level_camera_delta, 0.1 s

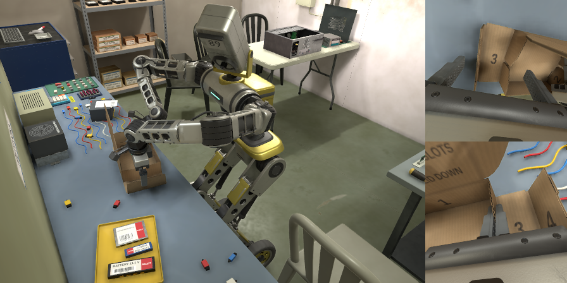R -375 786 1121, -71 63 -30, -39 0 92, 2. L -259 734 900, -10 97 24, -37 -26 89, 110. Base. Camera 815, 1 56 83, 100 -1 0

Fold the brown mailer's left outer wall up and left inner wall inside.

R498511500499500496498 L495525509502499501500 B500500500
